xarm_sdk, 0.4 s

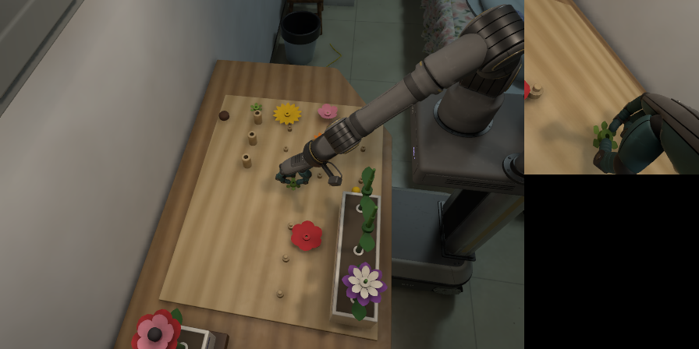R 484 253 54, 0 0 -100, 100 8 0, 6, tips 15 25 91, 15 51 92, 5 36 57. Base. Camera 415 735 878, 16 -51 -85, -98 -18 -7
arm.set_servo_cartesian([483.6, 252.6, 54.2, 179.9, 0.2, 94.6])
arm.set_gripper_position(63)
arm.move_thumb(14.9, 25.1, 90.6)
arm.move_index(15.0, 50.9, 91.6)
arm.move_middle(5.2, 36.5, 56.8)
base.move(0.0, 0.0, 0.0)

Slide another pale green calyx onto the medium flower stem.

arm.set_servo_cartesian([484.3, 266.8, 83.4, 179.9, -0.2, 93.5])
arm.set_gripper_position(0)
arm.move_thumb(15.4, 28.1, 89.6)
arm.move_index(14.9, 48.3, 90.6)
arm.move_middle(5.1, 36.5, 57.3)
base.move(0.0, 0.2, 0.0)
